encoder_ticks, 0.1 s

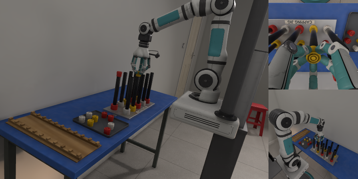R joints 3 -3 121 0 62 -39, 458 -24 268, 0 -1 -100, 81 58 0, 25, tips 0 -19 145, 19 -6 145, 12 17 145, -12 17 146, -19 -6 145. Torso joints 606. Base. Camera -24 1056 475, 40 -88 -26, -88 -45 17
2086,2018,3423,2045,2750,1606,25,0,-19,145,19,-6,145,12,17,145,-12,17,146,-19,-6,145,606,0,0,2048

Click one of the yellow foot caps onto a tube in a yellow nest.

2087,2029,3435,2045,2727,1606,11,0,8,126,-18,7,114,-11,-15,114,12,-16,113,17,8,114,606,0,0,2048
